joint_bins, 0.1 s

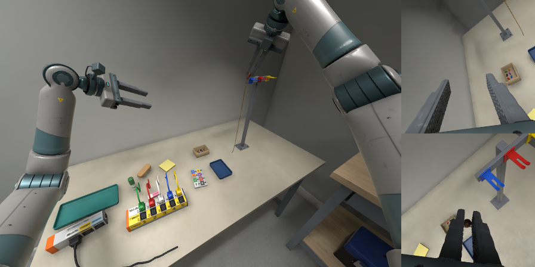R joints 107 24 -58 60 -109 103 -126, 805 -226 547, 50 11 -86, -30 -91 -29, 13. L joints 63 36 -12 104 -107 90 -40, 716 239 448, 63 -61 -47, -76 -36 -54, 60. Torso joints 660. Base. Head 0 33. Camera 146 1 645, 84 0 -55, 0 -100 0

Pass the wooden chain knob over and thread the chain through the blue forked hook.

130 130 124 127 125 125 113 20 128 128 128 128 128 128 128 119 128 128 128 128 128 128
